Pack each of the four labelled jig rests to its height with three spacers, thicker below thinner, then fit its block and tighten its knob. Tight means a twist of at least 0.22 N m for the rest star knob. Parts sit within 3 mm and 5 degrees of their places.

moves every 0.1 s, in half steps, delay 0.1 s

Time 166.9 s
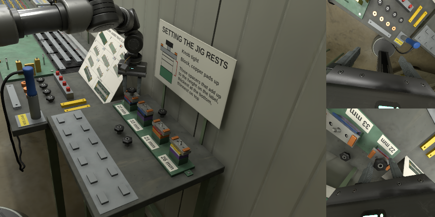C532 R478649511500600500401500485045e455555457 L339587522500600500579500439110e289510560

R500500498500394500500e503498496
R500500500500402500500e502502498
R500500500500424500478
R500500500500488500500
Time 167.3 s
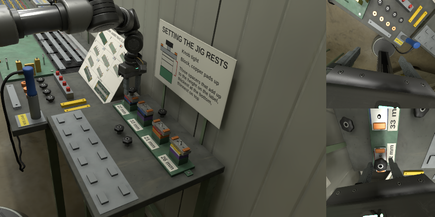C532 R478649511500600500439500421045e456555457 L339587522500600500579500439110e289510560

R498500500500552500500
R500500500500588500500
R500500500500604500500
R500500500500610500500
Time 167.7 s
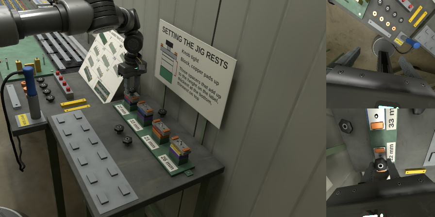C532 R478649511500600500413500452035e456558457 L339587522500600500579500439110e289510560

R500500500500608500500
R500500498500610500500e504508499
R498500500500610500500e500500500
R498500500500608500500e502498500
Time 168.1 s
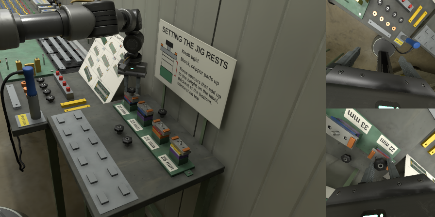C532 R478649511500600500405500532035e456561457 L339587522500600500579500439110e289511559

R498500500500608500500e502498500
R498500500500608500500e500502500
R498500500500608500500e502498500
R498500500500610500500
